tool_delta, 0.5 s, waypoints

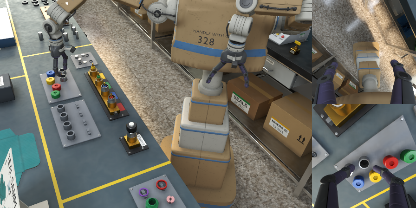R -429 775 1202, 0 100 0, -20 0 -98, 44, tips 0 -31 146, 0 30 147. L 305 635 940, 0 100 0, -99 0 15, 126, tips 0 75 146, 0 -74 147. Base. Camera 828, 2 63 78, 100 -4 0

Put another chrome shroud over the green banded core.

R500501532500499500499i500501500 L500500500500500500500 B500500500
